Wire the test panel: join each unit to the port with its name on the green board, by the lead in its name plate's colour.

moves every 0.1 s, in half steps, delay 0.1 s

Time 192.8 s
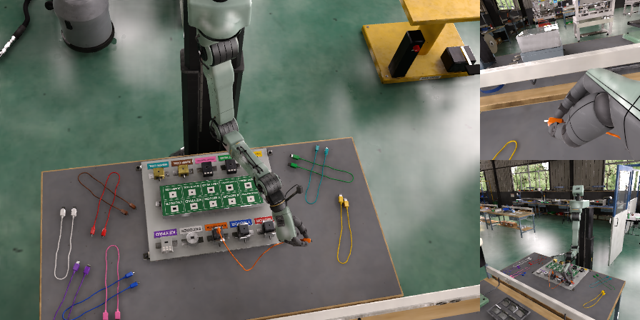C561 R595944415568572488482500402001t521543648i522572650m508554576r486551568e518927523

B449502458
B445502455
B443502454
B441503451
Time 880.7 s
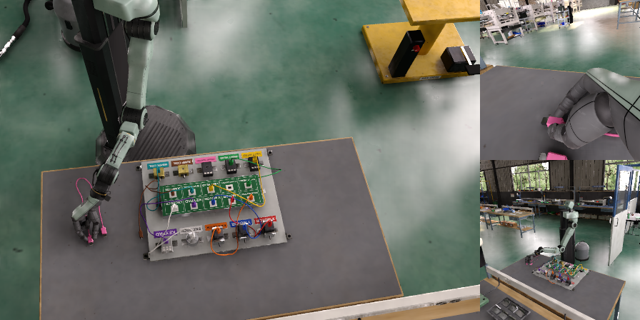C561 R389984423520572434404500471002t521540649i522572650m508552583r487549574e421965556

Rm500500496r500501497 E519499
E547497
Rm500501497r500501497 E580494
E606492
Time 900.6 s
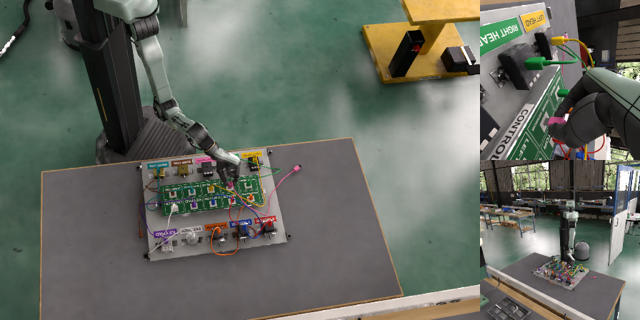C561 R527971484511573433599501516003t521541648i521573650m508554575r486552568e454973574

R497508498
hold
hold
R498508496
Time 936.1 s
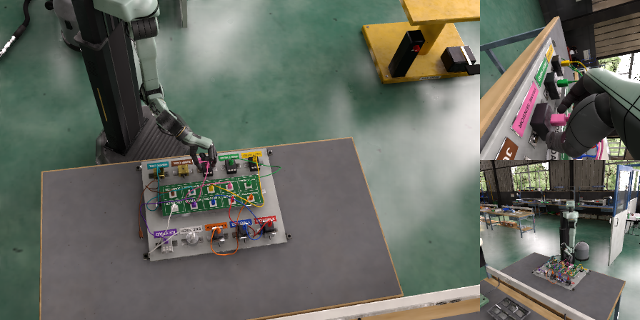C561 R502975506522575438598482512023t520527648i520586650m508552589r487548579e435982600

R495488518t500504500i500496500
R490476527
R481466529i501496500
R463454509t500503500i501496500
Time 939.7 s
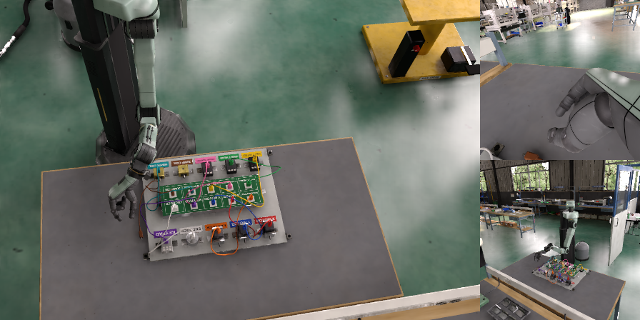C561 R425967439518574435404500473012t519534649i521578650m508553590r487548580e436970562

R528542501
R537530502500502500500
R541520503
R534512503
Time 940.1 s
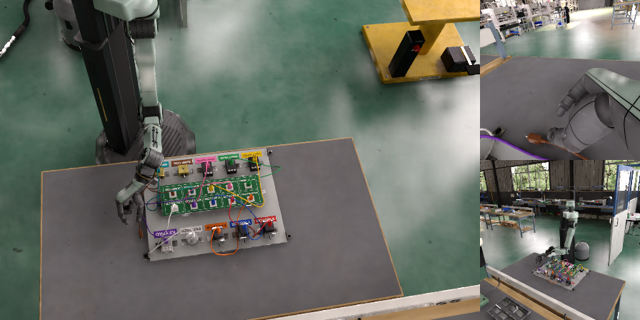C561 R432975439518574435404500474012t519534649i521578650m508553590r487548580e438971565

R522506503
R511502502
hold
hold
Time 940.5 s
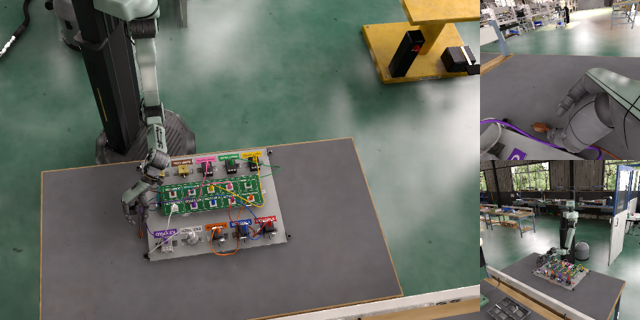C561 R436977440518574435404500474012t519534649i521578650m508553590r487548580e440971566

R501504496t501504499i500497499
R502508489t501508498i501493498m500500498r500500498
R504512479t500503500i500498500m500500499r500501500
R506516473t500506499i500495499m500500498r500500498
R507518471t501511497i501489497m500500496r500500496
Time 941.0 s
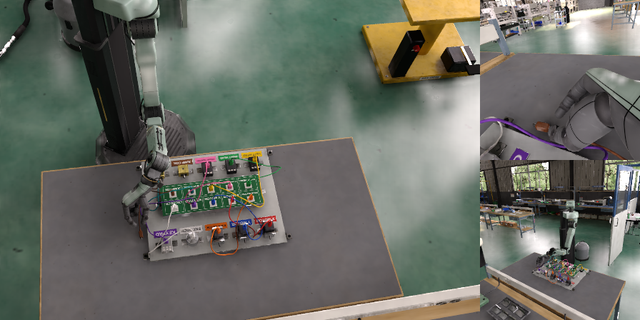C561 R436979437518574435404500474004t520539648i522573649m508553589r487549579e440971564

R507518474498500499500t500496501i500503501m500500501r500500501
R506516480i499507502
R503514488r500500503
R504510493
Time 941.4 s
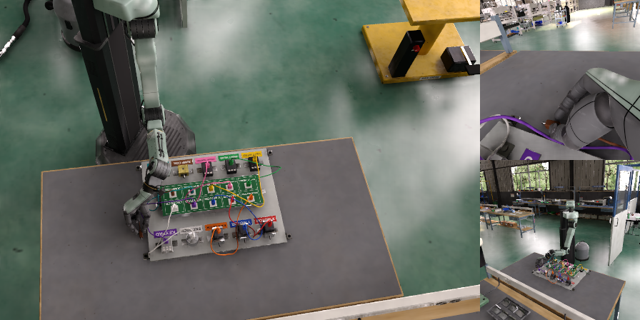C561 R438983431518574435404500474005t520539648i521573650m508553589r487549579e441969561

R502506497
hold
Rt499497500
hold
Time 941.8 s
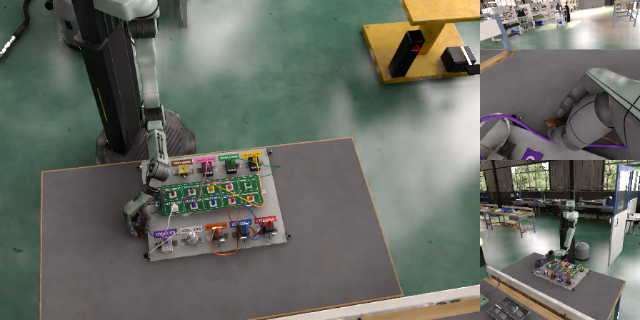C561 R438984430518573434404500474007t520538648i521576650m508553589r487549580e441968560

Rt498496500
Rt499499501i500499500
Rt499502501i500496500
Ri500495500
Rt499504500i500495500
Rt499505500i501495500
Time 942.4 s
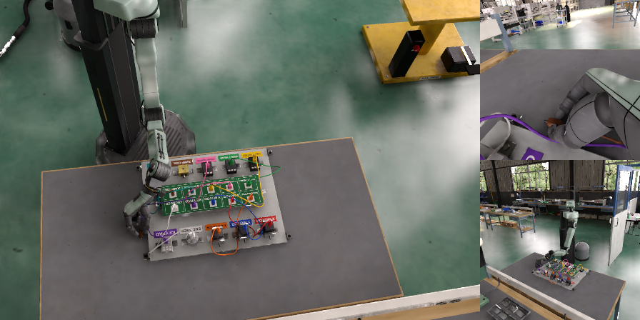C561 R438984430518573434404500473004t521539649i521572650m508553589r487549580e441968560

R500504500t499505500i500499500
Rt499507498i501494498
Rt500513496i502487496m500500496r500500497
Rt500518494i503482494r500500496
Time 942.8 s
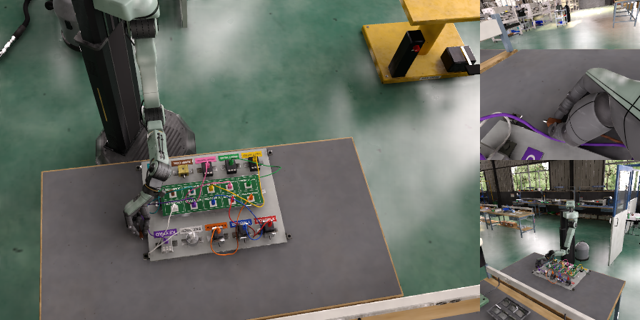C561 R439984430518573434404500473001t521541649i521570650m508553589r487549579e441968560

Rm500500496
Rm500500496r500500497
Rm500500496r500500497
Rm500500496r500500497
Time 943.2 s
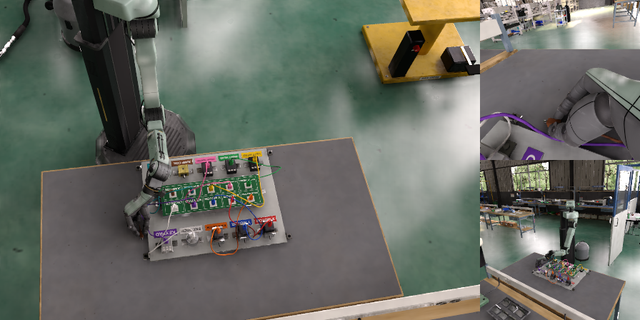C561 R439984430518573434404500473000t521542649i522569650m508553583r487549575e441968560

Rm500500496r500501497
R497494501r500501497
R494482501501500503500m500500497r500501497
R487460501499494509500t501514495i502486495m500500497r500501497
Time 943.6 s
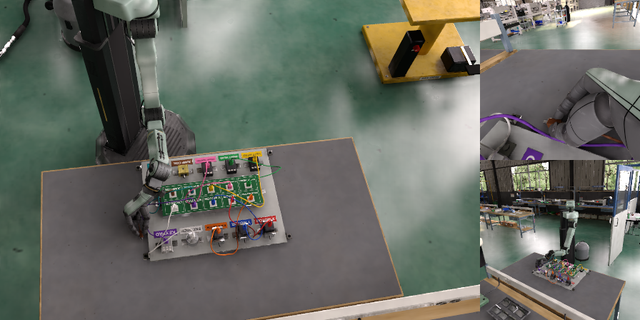C561 R438983431518573435404500474000t520542649i522569650m508553579r487550571e441968560

R480440506497484515500t501510497i502490497m500501497
R475430512494472524500t501508498i501492498r500501498
R474430519493464533500r500501499
R481432526493460536500i501490497
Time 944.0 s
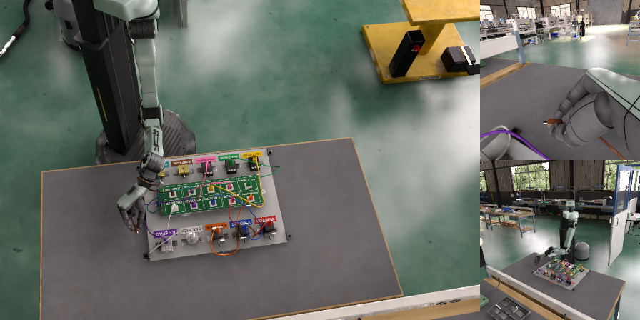C561 R434972432517574435408488462001t519541649i522570651m508554576r487551568e439969562

R489434531492458538500t501511497i502489496
R498436537489458538500t501513496i502487496
R506438542490456537500t501514496i502487496
R511442545492456538500t502516495i503485495
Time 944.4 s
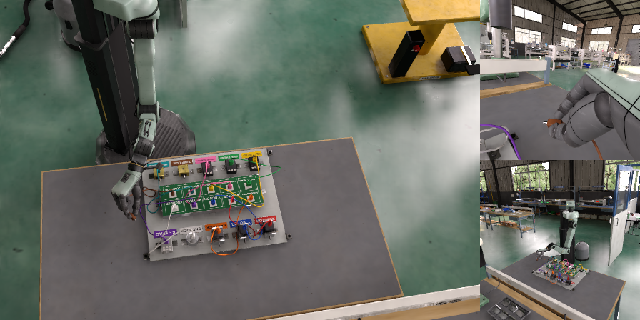C561 R432955440516575436436459435001t519541649i521569651m508554576r487551567e434973569

R514444548491458539500t502517495i503483494
R523450549492458538500
R531454548492456538500
R537460550492456538500
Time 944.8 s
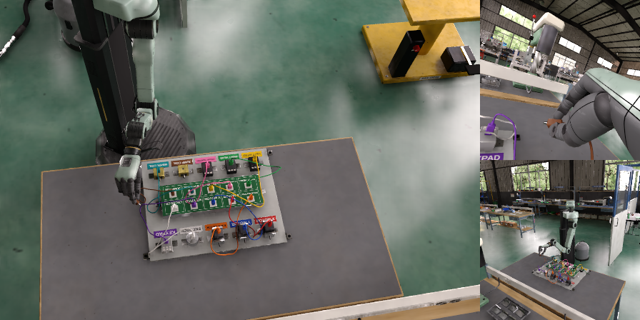C561 R435944449514576436469442425001t519542649i522569651m508554576r487551567e431976575

R544468550494456539500
R552476548494456539500
R559484545493456536500
R563492543495456537500
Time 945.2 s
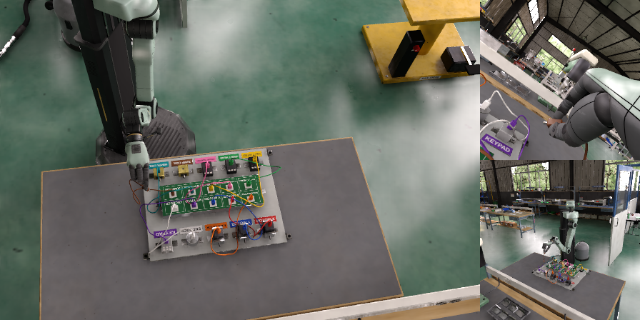C561 R446936462512575435519435427001t519542649i522569651m508554576r487551567e430977576

R564498541495456537500
R565502540495456537500
R565508540495456537500
R563512543494456539500
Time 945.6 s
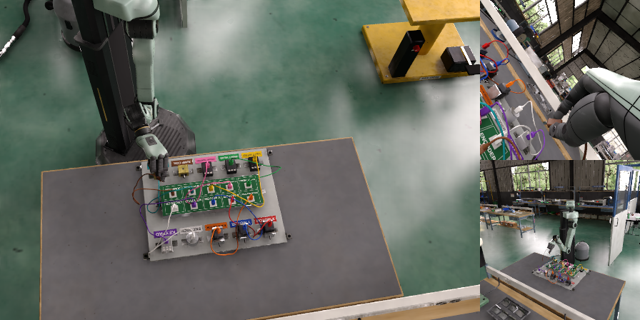C561 R460935471510575435559443443001t519542649i522569651m508554576r487551567e431976575

R560518546494456539500
R554524549495456537500
R547532552495456537500
R536540555497456538500
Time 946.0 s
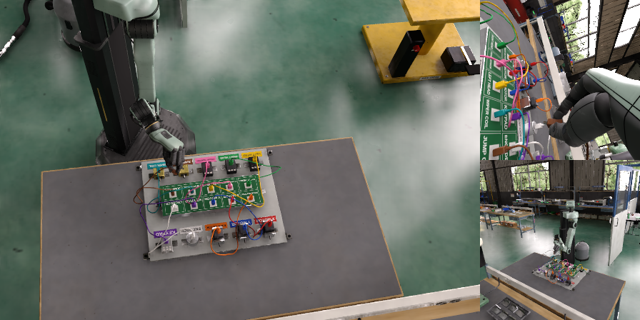C561 R472939481509574433588463471001t519542649i522569651m508554576r487551567e433976574

R524546554497456538500
R514552555497458538500
R507558555495460537500
R502564552498466529500
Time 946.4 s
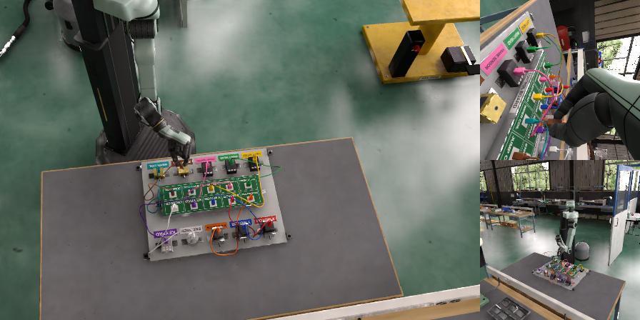C561 R477950494509573432599490503001t519542649i522569651m508554576r487551567e435977577

R501566546500476522500
R500556533501488513500
R500540519499496504500t502512496i502488496
R499522509t502510497i501490497
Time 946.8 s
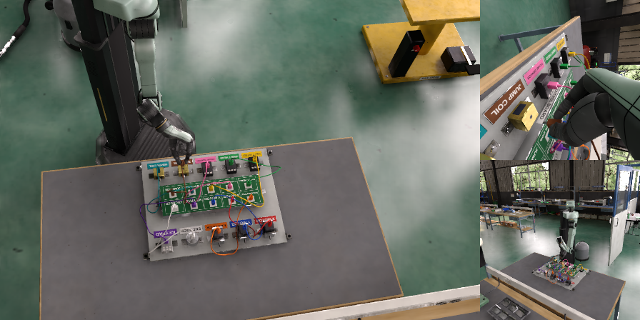C561 R477962502509573432598504518001t519542649i522569651m508554576r487551567e434980587

R501506503t502508498i501492497
hold
Rm500500501
Rr500500501
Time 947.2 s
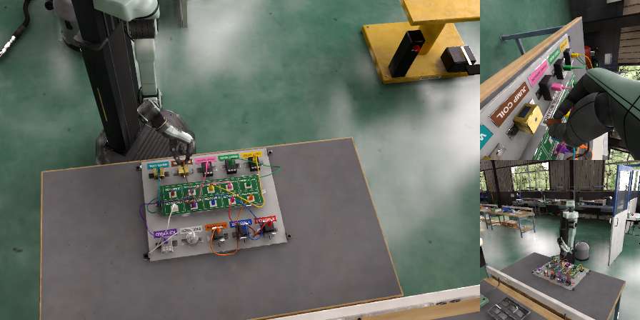C561 R477964503510573432598504519001t520541649i522569650m508554576r487551567e434981590

hold
hold
hold
hold
R500506500502500497500
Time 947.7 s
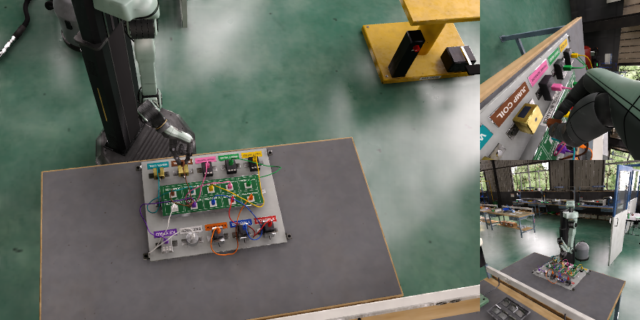C561 R477964503510573432598504519001t520541649i522569650m508554577r487551568e434981590

R500512500503500495500
R500516500504500493500
R500514500504500493500
R500510500
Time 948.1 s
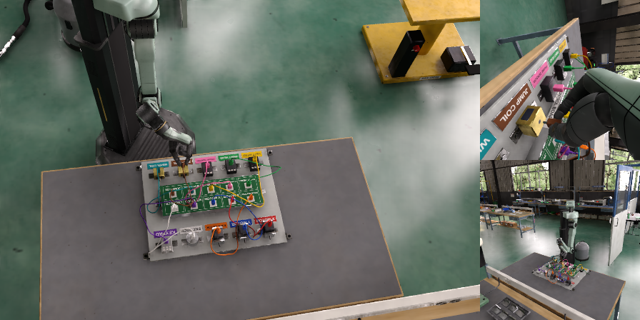C561 R477967503513574434598500519001t520541649i522569650m508554577r486551568e433981592

R500508500
R500508500
R500506500
R500506500t500510497m500500499r500500499
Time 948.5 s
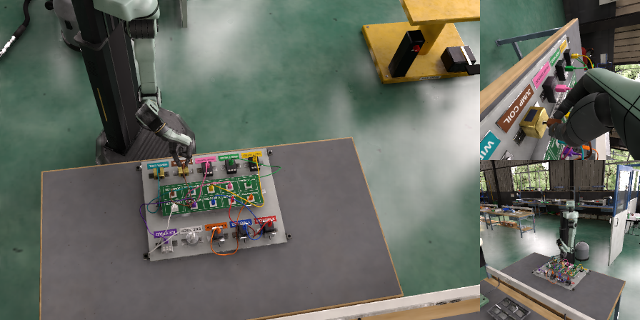C561 R477969503513575435598499519001t520541649i522569650m508554577r487551568e433981593

R500506500
Rt501510497i501490497
Rt503511497i502488497
Rt503513497i502486496
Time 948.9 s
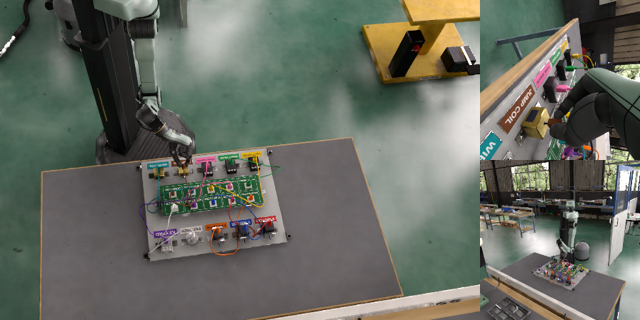C561 R477969503513574434598499519001t518542649i521570650m508554576r487551567e433981594

Rt503514496i503484495
Rt503518494i503482493
R498504499t503519494i503481493
R497506498
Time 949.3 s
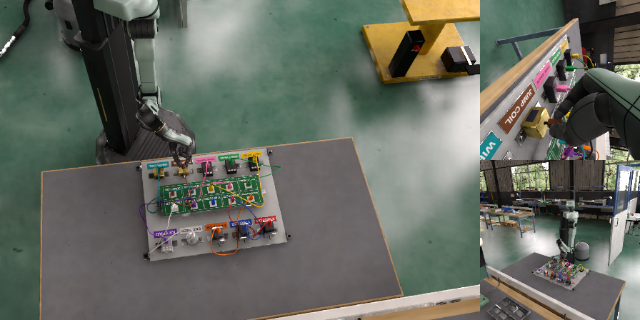C561 R477969503513574434598499519000t519542649i522569651m508554576r487551567e433981594

R496508499
R496508499
hold
R498506499
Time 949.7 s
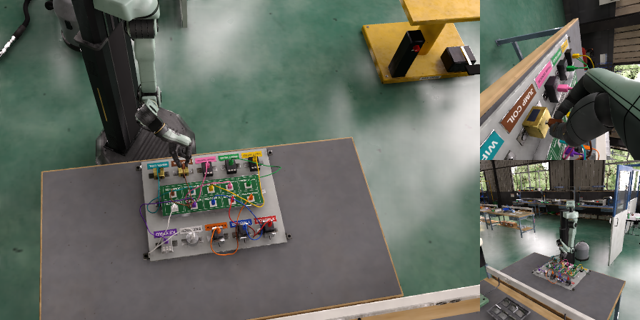C561 R477970503514574434598499519000t518543649i521569651m508554576r487551567e433981595

hold
hold
R497508498
R497510498
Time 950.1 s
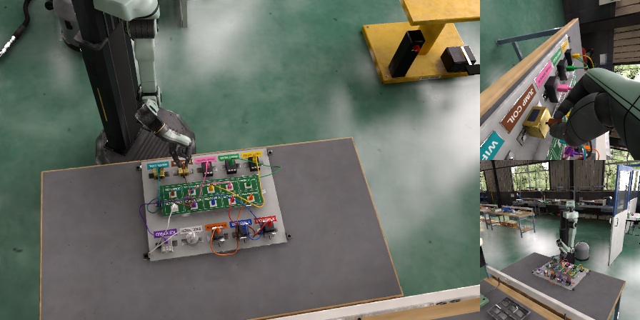C561 R477970503514574434598498519000t518543649i521569651m508554576r487551567e433981595

R497510498
R497510498
hold
R497510498
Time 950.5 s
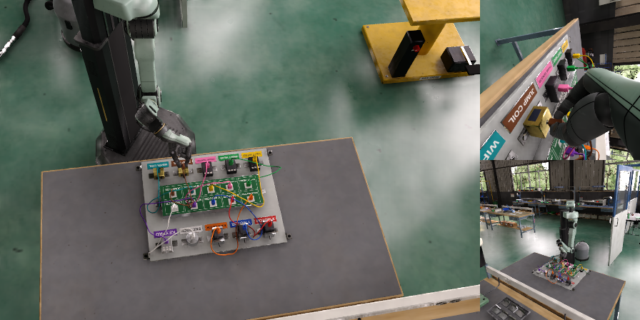C561 R477970503514574434598498519000t518543649i521570651m508554576r487551567e433981595

hold
R498510496
Rt503513496i502485495
R498506496t501505499i501495499
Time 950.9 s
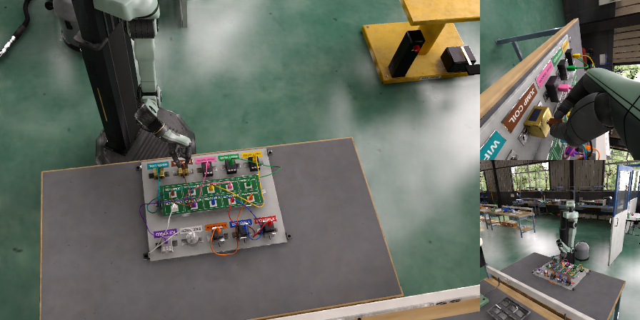C561 R477971503514574434598498519000t518543649i521570651m508554576r487551567e433982595

R498500496502502501500t500499500i500501500
R499492494504502498500
R501484496504500493500t500499500
R501480496504500491500t500499500i500500499
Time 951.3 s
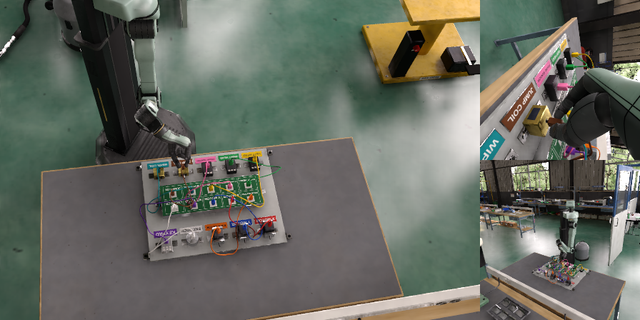C561 R476970502514575436598497518003t518541649i521572651m508554576r487551567e433981594

R501480496504500491500t500497500i499503500
R502488497t501494499i499506499m500499503r500499503
R501496498t501496500m500500505r500498507
Rt501498500i500502500m500499509r500497508
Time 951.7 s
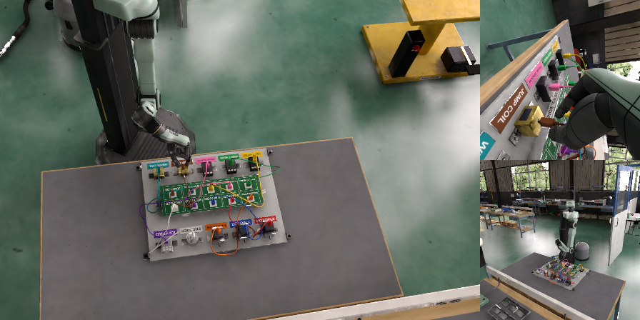C561 R477966502518576437598491518008t518537649i521576650m508553577r487551569e432981591

Rr500499507
Rt501503500m500499509r500499506
Rt501506500i501495500r500500504
R499498497i501493500
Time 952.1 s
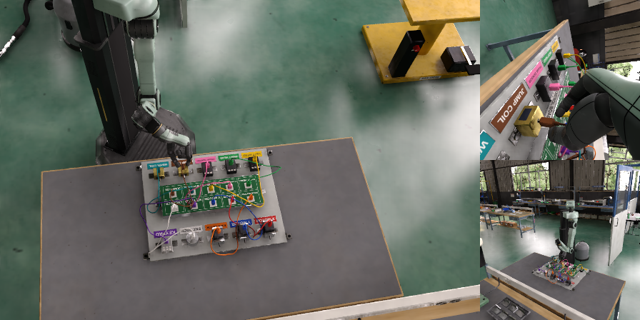C561 R477966502518576437598491518008t519537649i521577651m508552588r487548579e432981591

Rt500505500i500493500
Rt500505500i500493500
Rt500505500i501493500
Rt500501499i501496499
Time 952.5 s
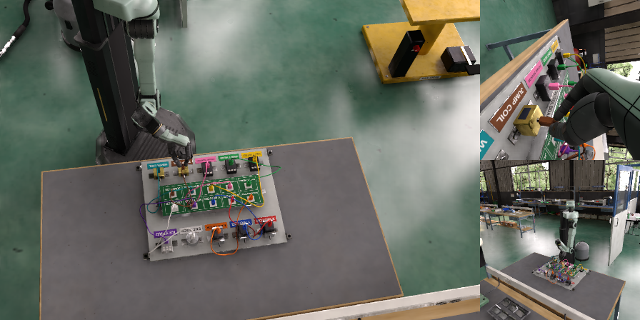C561 R477966501518576437598491518000t519543649i521569651m508552590r487548580e432981590

Rt501504498i501493497m500500499r500500499
R500502500t501506498i501493497m500500497r500500497
Rt501507498i501493497m500499496r500500496
Ri501493498m500500496r500500496
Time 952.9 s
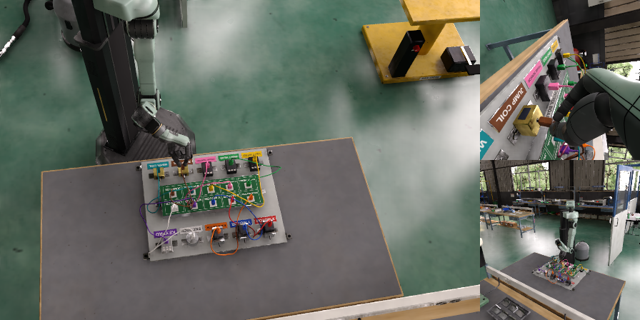C561 R477966501518575437598491518000t519544648i522566650m508552588r487548578e432981590

Rm500500497r500501497
R501504503r500501499
R502506504r500500501
R501508503m500500501
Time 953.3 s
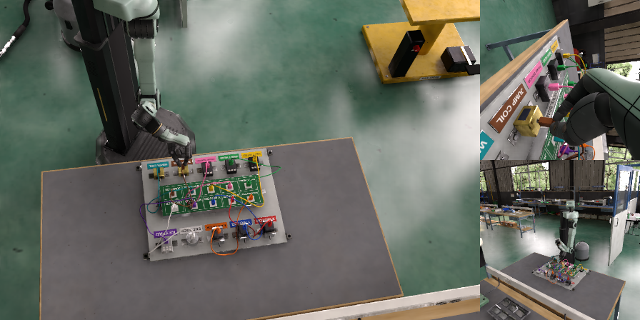C561 R477966502519575437598491518000t519545648i522566650m508552584r487549575e432981591

R498512499
R497514498
R497516498
R497520498
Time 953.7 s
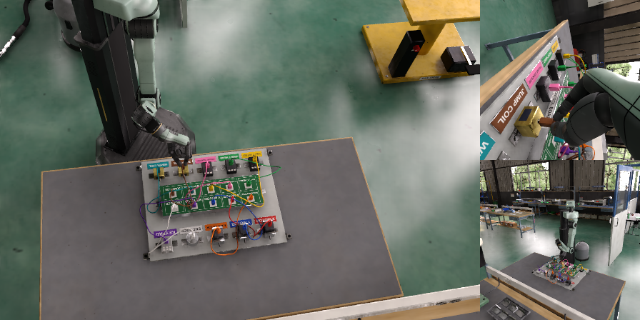C561 R477966502519575437598491518000t518545648i522566650m508552585r487549576e432981592

R497518498
R497518498
R496522495
hold
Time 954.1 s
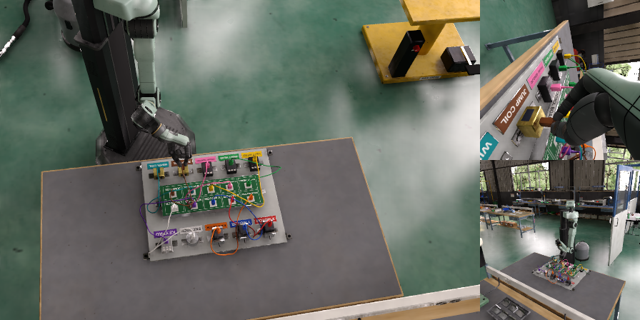C561 R477967502519575436598491519000t518546648i522567651m508552585r487549576e432981593

hold
hold
R497510493r500500501
R497502493t502499500i501497499m500500501
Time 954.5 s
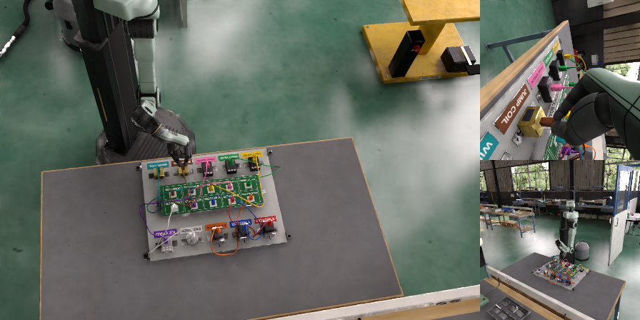C561 R476967502519575436598490519000t518546648i522567651m508552585r487549576e432981593

R497502493t501491501i499506500m500500503r500500503
Rt501486501i499513500m500500504r500500503
Rt500487501i498513500
Ri499510499
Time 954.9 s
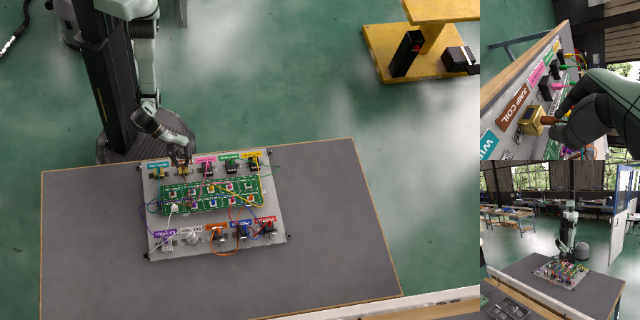C561 R476968502519576437598491518009t519536649i521576651m508552589r487549579e432981592

Ri499503499
hold
Ri500499500
hold
R499498504
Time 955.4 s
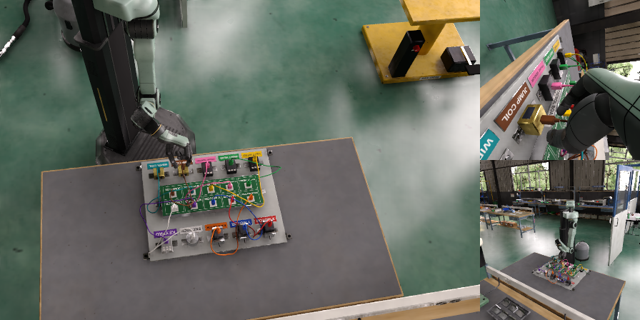C561 R476968501518576437598491518016t519531649i520581650m508552590r487549579e432981592

R498492513
R497482522
R494468532
R495452526499504497500
